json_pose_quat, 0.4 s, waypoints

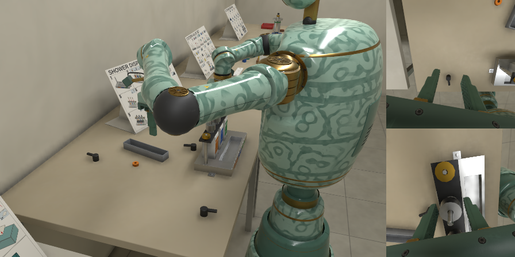R 378 -108 153, 1 0 -100, -95 -32 -1, 46. L 350 338 270, 0 0 -100, 1 -100 0, 39. Base. Camera -217 1070 730, 47 -76 -45, -85 -52 0
{"right": {"position": [0.378, -0.108, 0.153], "rotation": [0.001, -0.812, 0.584, -0.003], "gripper": 0.046}, "left": {"position": [0.350, 0.338, 0.270], "rotation": [0.000, 1.000, 0.005, -0.002], "gripper": 0.039}, "base": [0.000, 0.000, 0.000]}

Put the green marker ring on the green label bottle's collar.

{"right": {"position": [0.378, -0.111, 0.182], "rotation": [0.005, -0.809, 0.588, -0.004]}, "base": [0.000, 0.000, -0.001]}
